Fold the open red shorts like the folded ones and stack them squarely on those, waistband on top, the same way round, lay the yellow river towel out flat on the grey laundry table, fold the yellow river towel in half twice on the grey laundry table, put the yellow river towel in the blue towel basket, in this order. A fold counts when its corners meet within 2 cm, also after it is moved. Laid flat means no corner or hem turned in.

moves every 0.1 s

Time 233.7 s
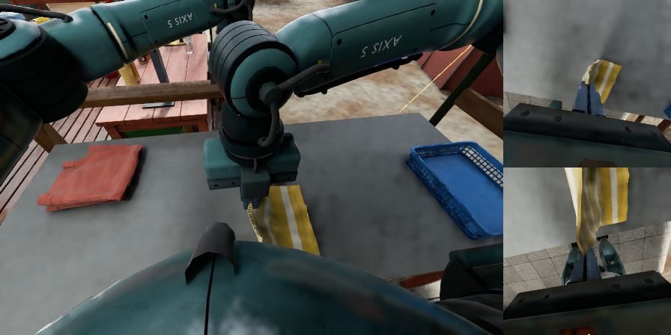C551 R496578293500600499599500511003e567515315 L488578359500600500599500512003e435529306 E492550

R511500502 L511500501 B500511500
R510500501 L510500501 B500510500
R509500501 L509500501 B499509500
R507499501 L507500502 B499507501
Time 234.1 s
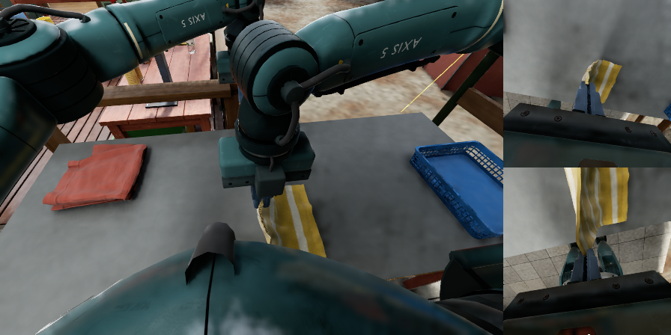C551 R500578294500600499599500511003e572516314 L492578360500600500599500512003e440529306 E492550

R507499501 L507500501 B500506501
R506500501 L506500501 B500505500
R504500501 L505500501 B500505500
R503500501 B500504500
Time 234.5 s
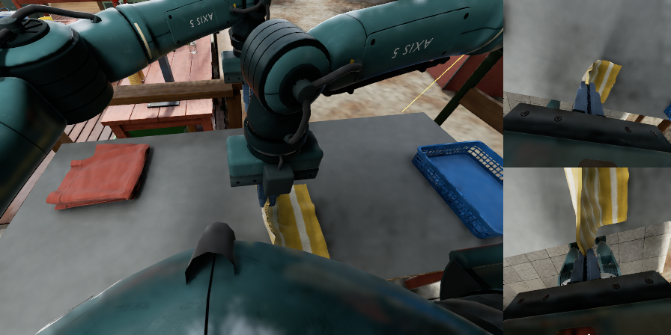C551 R502578294500600499599500511003e574516313 L494578360500600500599500512003e442529306 E492550

R502500500 L502500500
hold
R501500500 L501500500499501500500
hold
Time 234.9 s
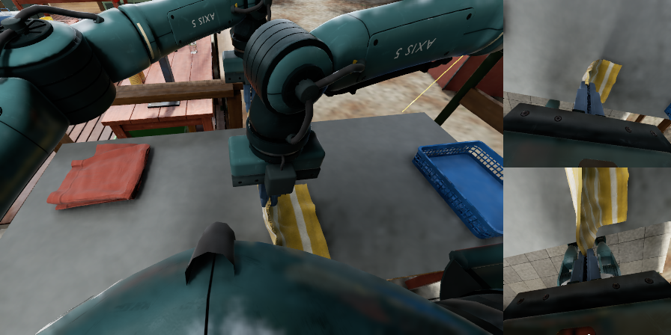C551 R502578294500600499599500511003e575516313 L495578360500600500599500511003e443529306 E492550

hold
hold
hold
hold
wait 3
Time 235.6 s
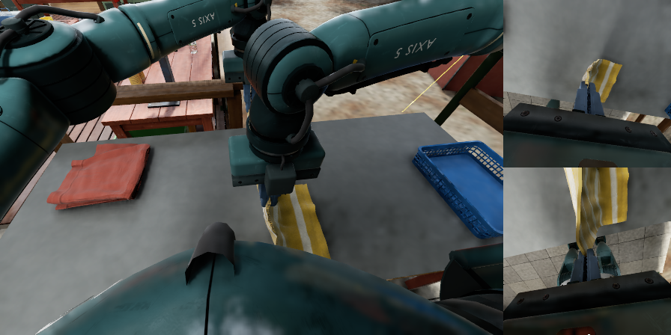C551 R502578294500600499599500511003e575516313 L495578360500600500599500511003e443529306 E492550

R496504499 L496504499
R492508497 L492508498
R489511497 L489511497
R488512497 L488512497
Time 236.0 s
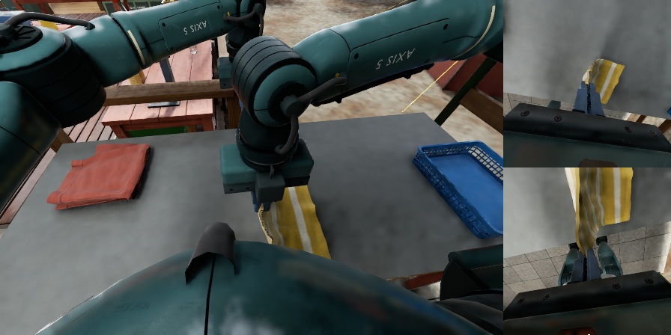C551 R499581293500600499599500511003e571517315 L491581359500600500599500511003e439531306 E492550

R487514496 L487513497
R486515495 L486514496
R485516495 L485516495
R485518495 L484518495
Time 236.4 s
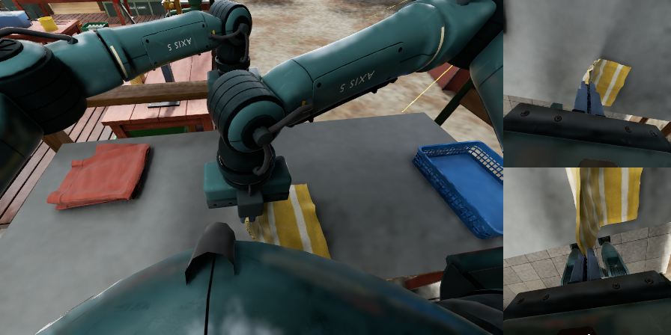C551 R493588291500600499599500511003e563520317 L485588357500600500599500511003e431533307 E492550

R484519495 L483519496
R483520495501500500500 L483520496500499500500
R482521494 L483520495
R483522494 L483521495
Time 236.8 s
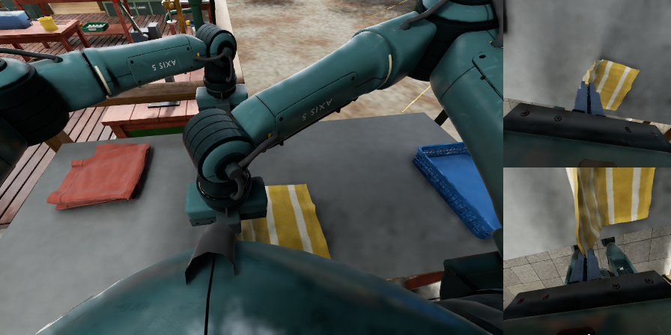C551 R486597289500600500599500511003e553524319 L478596355500600500599500511003e423538306 E492550

R483522495 L483522495
R483523495500499500500 L483523496
R483523495 L483524495
R484523494 L483523495
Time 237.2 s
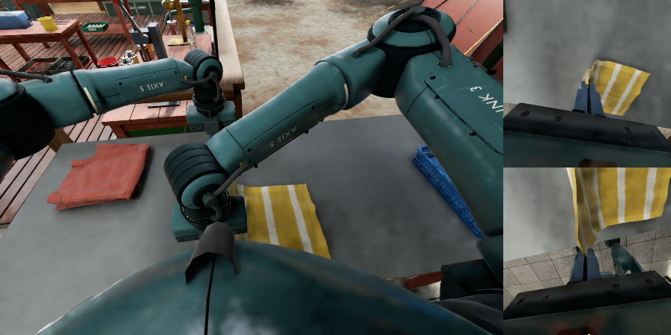C551 R478606287500600500599500512003e543530320 L471606353500600500599500511003e416542304 E492550

R484523494 L484523495
R485524495 L485523496
R485523496 L485524496
R486522496 L486523496
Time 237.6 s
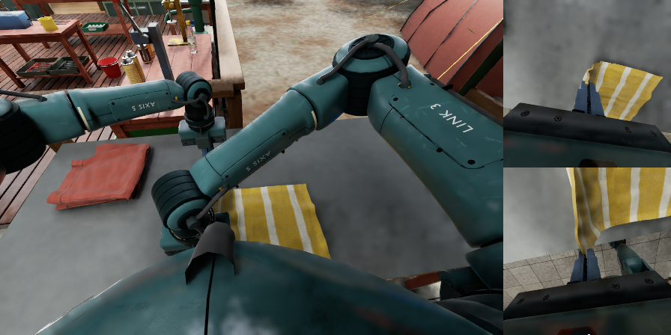C551 R472616285500600500599500512003e535537320 L464616352500600499599501511003e411547302 E492550

R487522496e482511496 L487522496
R488521496 L488520497
R489519496 L488519497501499499500
R490518496 L490518497
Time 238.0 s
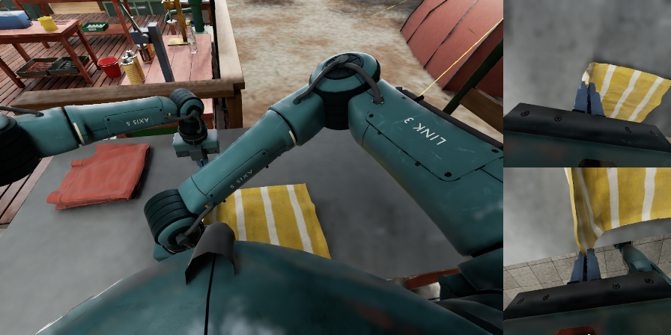C551 R467624284500600500599500512003e528542318 L459624350500600500599500512003e407551300 E492550

R491517497 L491517497
R491516498 L492516497
R493514498 L492514498
R494512498 L494512499
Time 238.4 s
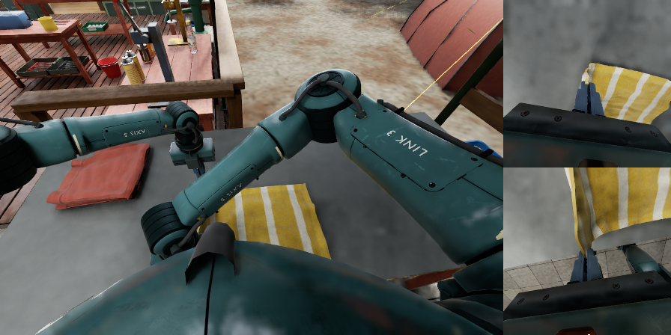C551 R463631283500600500599500512003e524547316 L455631349500600500599500512003e404554299 E492550

L496507499
R499502499
L500500500
hold
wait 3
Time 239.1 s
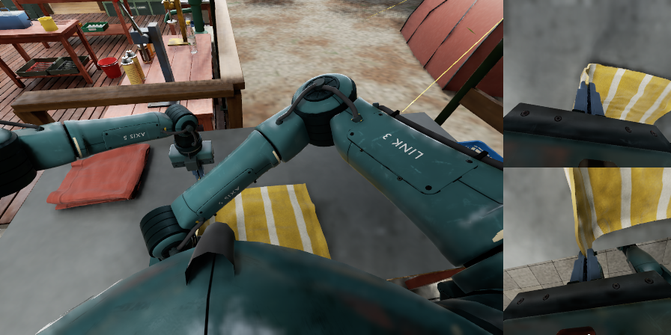C551 R463633283500600500599500512003e523548316 L455633349500600500599500512003e404555298 E492550

B500502500
B500508500
B500516500
L499500500500500500500 B500524500
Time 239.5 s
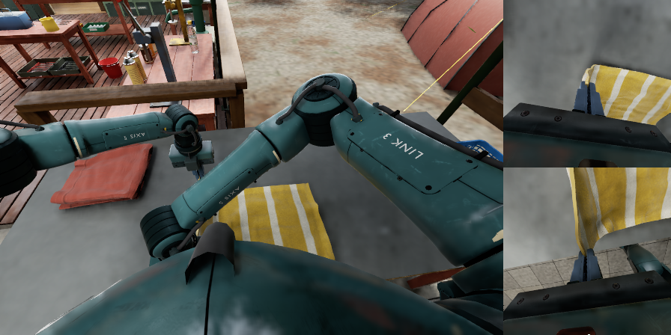C551 R462633283500600500599500512003e524548316 L455632349500600500599500512003e405555298 E492550

B500529500
B500531500
B500531500
B500528500
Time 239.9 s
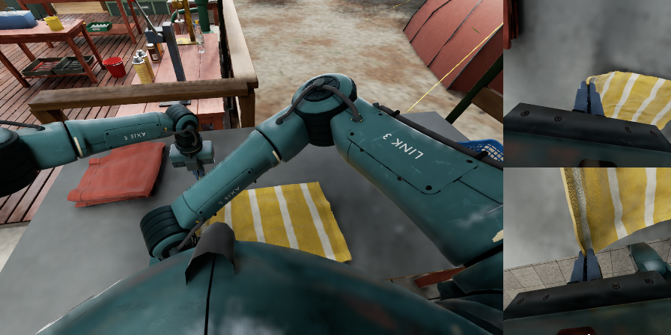C551 R463633283500600500599500512003e525548316 L455632349500600500599500512003e406555298 E492550

B500522499
B500514499
hold
hold
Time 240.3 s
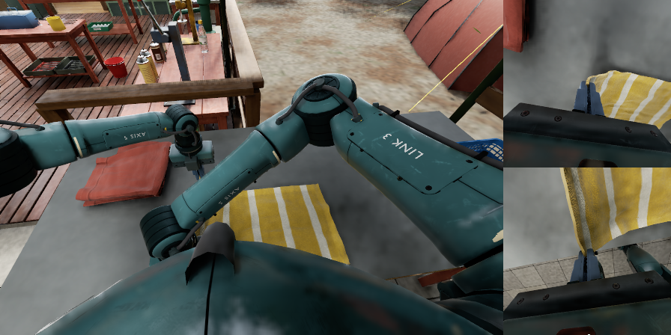C551 R463633283500600500599500512003e523548316 L455633349500600500599500512003e404555298 E492550

hold
hold
hold
hold
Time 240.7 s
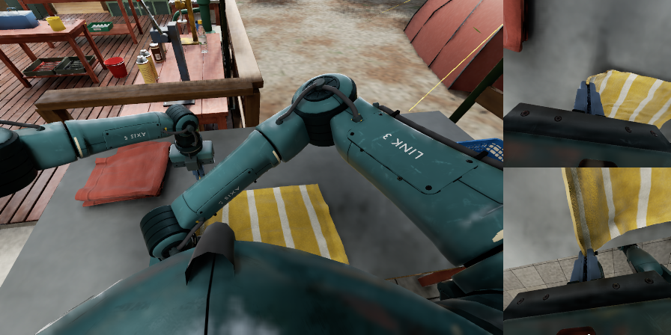C551 R463633283500600500599500512003e523548316 L455633349500600500599500512003e404555298 E492550

hold
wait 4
R498504500 L498504500
R496507499 L496508499
R495510499 L494511499
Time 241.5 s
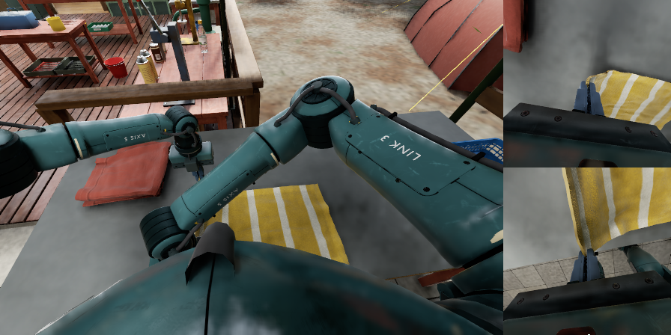C551 R462634283500600500599500512003e522549315 L454634349500600500599500512003e404556298 E492550

R494511499 L494513499
R493513499 L493515499
R492515498 L492516499
R492516498e495518494 L491517499
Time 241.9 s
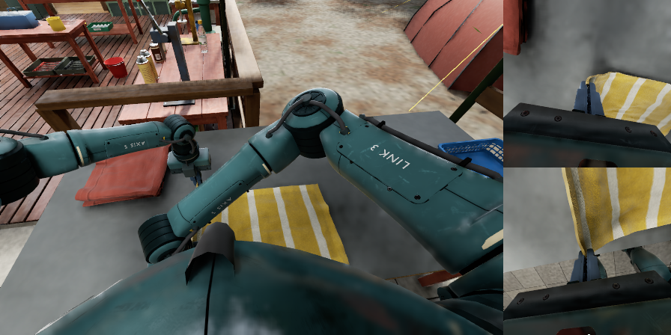C551 R459639282500600500599500512003e519553313 L451639349500600500599500512003e403559297 E492550

R492517498e497523493 L491518499
R492517499e498522493 L491518500
R492518499e498522492 L491519499
R492518498e498522491 L491519499500499500500
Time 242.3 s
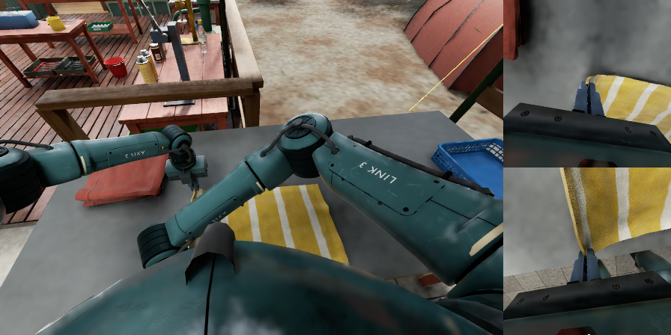C551 R455647282500600500599500512003e518563310 L447648348500600500599500511003e403563296 E492550

R492518498e496520490 L492518499
R492517498e497519490 L492517499
R493516499e499522489 L493517499
R493514499e500521489 L493516499
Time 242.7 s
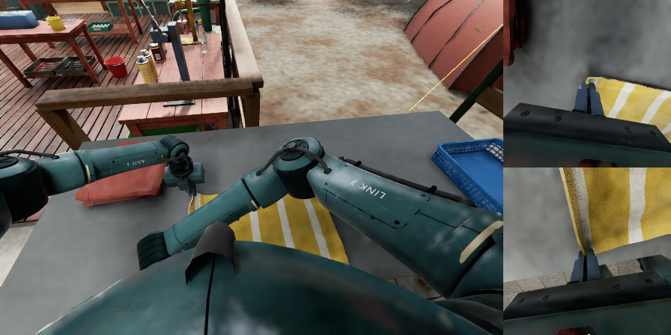C551 R452654281500600500599500512003e517572306 L444655348500600500599500512003e403566294 E492550

R494513499e499517490 L494514500
R495512499e498513491 L495511500
R496510499e498511492 L496509500
Re499507495 L498505500
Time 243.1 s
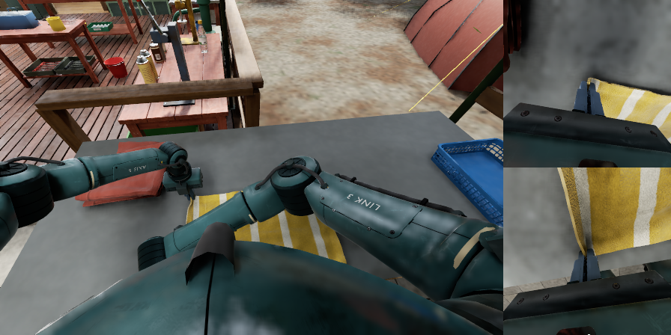C551 R450659281500600500599500512003e516578302 L442660347500600500599500512003e404569294 E492550

R499502499
hold
R500500500
R500499500500500500530 L500501500500500500530
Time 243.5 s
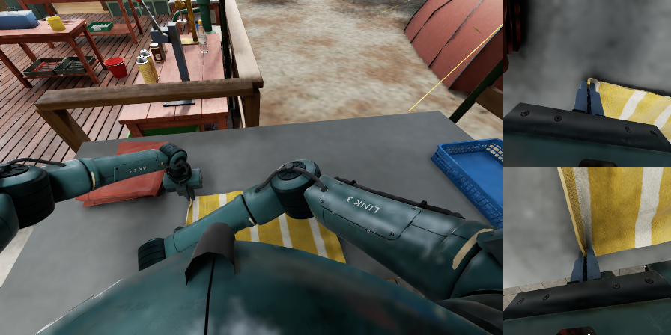C551 R449660281499600500599501512003e516579302 L441661347500600500599500512003e404569294 E492550

hold
L500500500
hold
hold
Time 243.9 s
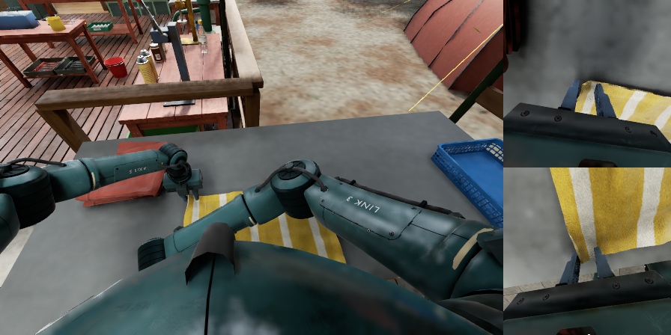C551 R449660281499600500599501512031e516579302 L441661347500600500599500512033e404569294 E492550

hold
hold
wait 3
Re502505498
Re506514494
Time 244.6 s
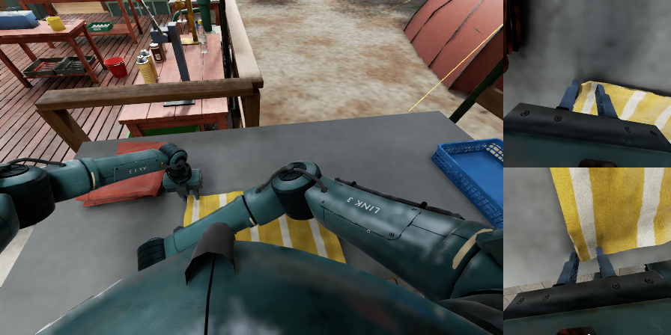C551 R449660281499600500599501512033e517579301 L441661347500600500599500512033e404569294 E492550

R501501500500500499500e509521490
Re510523488
R499501500e507518488 L498500500
R494500499e499509491 L494500499
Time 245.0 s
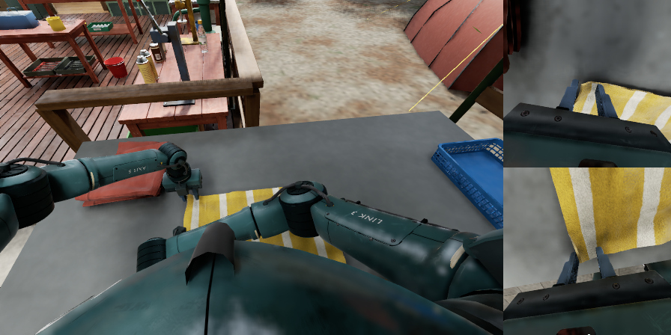C551 R449660281500600500599500512033e520588297 L441661347500600500599500512033e404569294 E492550

R490500498 L490500499
R488500498 L488500498
R487499498 L487500499
R488500499 L488500499
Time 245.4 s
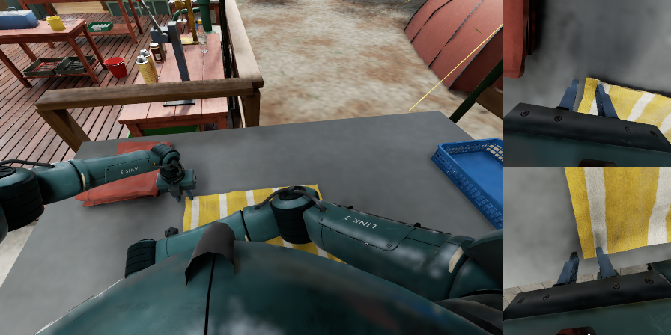C551 R444660280500600500599500512033e516588294 L436661347500600500599500512033e401569292 E492550

R490499498e492503491 L490499499
R494498499 L493497499
R496495499 L496493499
R497488501500500500500 L497488499
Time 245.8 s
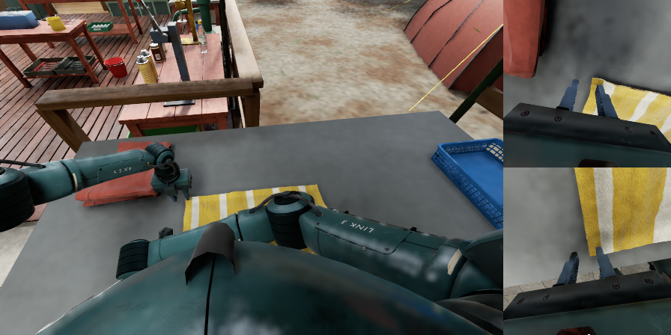C551 R441658280500600500599500512033e513588292 L433659346500600500599500512033e399568291 E492550

R498483500 L497483500
R499481500 L499481500
R500482500 L500481500
R501483501 L500482500
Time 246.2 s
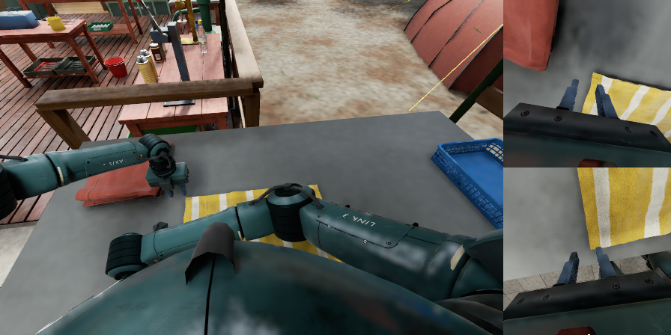C551 R441650280500600500599500512033e513586294 L432651347500600500599500512033e395563291 E492550

R502484501 L501483500
R503485501 L502483500
R503485501 L502484500
R504485501 L502485500
